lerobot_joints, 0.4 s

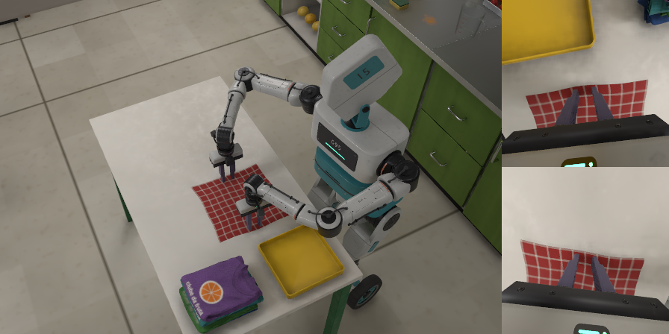R joints 70 72 -80 113 81 -84 -37, 396 -345 814, 0 0 -100, -98 19 0, 32. L joints 79 -4 -88 70 78 -89 -27, 450 -85 815, 0 0 -100, 98 -20 0, 33. Torso joints 317. Base. Camera 1140 836 2557, -38 -52 -77, -80 60 -1
{"right_j1.pos": 70.3, "right_j2.pos": 71.6, "right_j3.pos": -80.0, "right_j4.pos": 113.3, "right_j5.pos": 81.0, "right_j6.pos": -84.4, "right_j7.pos": -37.2, "right_grip.pos": 25, "left_j1.pos": 78.7, "left_j2.pos": -4.2, "left_j3.pos": -87.7, "left_j4.pos": 70.4, "left_j5.pos": 78.4, "left_j6.pos": -89.2, "left_j7.pos": -26.9, "left_grip.pos": 26, "t1.pos": 316.9, "forward.pos": 0.0, "left.pos": 0.0, "turn_left.pos": 0.0}

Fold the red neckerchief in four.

{"right_j1.pos": 69.8, "right_j2.pos": 70.9, "right_j3.pos": -80.3, "right_j4.pos": 112.7, "right_j5.pos": 80.4, "right_j6.pos": -84.4, "right_j7.pos": -36.5, "right_grip.pos": 25, "left_j1.pos": 78.2, "left_j2.pos": -4.3, "left_j3.pos": -87.9, "left_j4.pos": 70.0, "left_j5.pos": 78.1, "left_j6.pos": -88.8, "left_j7.pos": -27.2, "left_grip.pos": 23, "t1.pos": 316.8, "forward.pos": -0.2, "left.pos": 0.0, "turn_left.pos": 0.0}
